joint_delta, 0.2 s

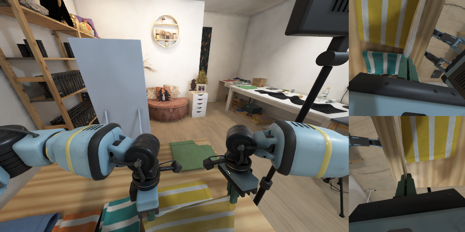R joints 124 36 -102 108 -76 88 -38, 432 -156 472, -16 -5 -99, 94 31 -17, 3. L joints 118 33 -94 120 -78 85 14, 363 93 472, -16 -5 -99, -94 -29 16, 3. Torso joints 434. Base. Head 6 26. Camera 191 9 877, 90 9 -44, 10 -100 0

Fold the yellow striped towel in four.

R477466480430487482461497 L474503482448474493445502 B500500500 E500500
